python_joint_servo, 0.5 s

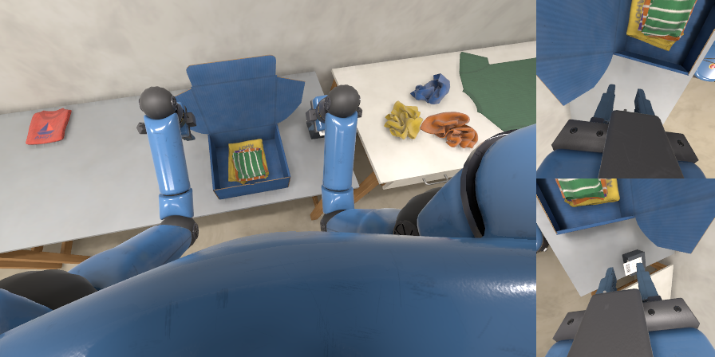R joints 7 8 127 4 -107 -94, 520 -253 1143, 47 2 -88, 88 -1 47, 38. L joints -7 19 112 -1 -111 -84, 568 160 1133, 34 -2 -94, -94 0 -34, 37. Torso joints 832. Base. Camera 89 -12 1734, 39 -8 -92, -20 -98 0
right.servo_j([0.122, 0.137, 2.220, 0.076, -1.871, -1.647])
right.gripper.move(0.038)
left.servo_j([-0.125, 0.324, 1.959, -0.026, -1.935, -1.466])
left.gripper.move(0.037)
torso.move(0.832)
base.move(0.000, 0.000, 0.000)

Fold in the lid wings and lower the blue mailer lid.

right.servo_j([0.130, 0.297, 2.073, 0.124, -1.882, -1.637])
left.servo_j([-0.019, 0.437, 1.871, 0.060, -1.933, -1.537])
